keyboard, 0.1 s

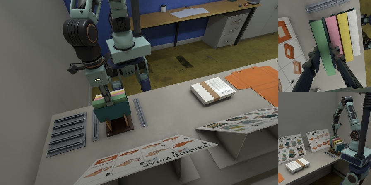R -167 405 348, 0 100 0, -26 0 97, 24. Base. Camera 638, -6 73 68, 100 8 0

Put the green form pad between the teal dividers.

> f1 z11
